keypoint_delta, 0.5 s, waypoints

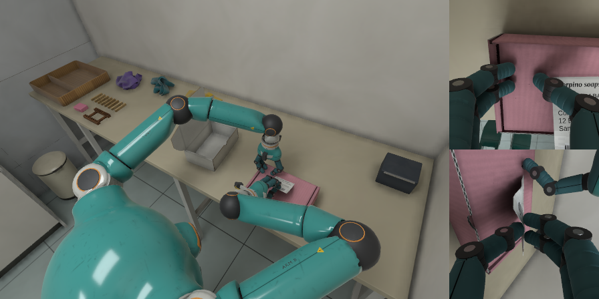R 104 716 501, 59 54 59, 27 -83 49, 0, tips 0 -8 145, 12 7 146, -12 7 146. L 99 763 619, -1 100 2, 81 2 -59, 20, tips 0 19 145, 12 -18 147, -12 -18 147. Base. Camera 855, -7 71 70, 100 10 0

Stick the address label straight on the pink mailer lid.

R504484507501501499501501499t500502499i500497499m500499500 L501508501501500496491498503t500506502i500500500m500501500 B500500500
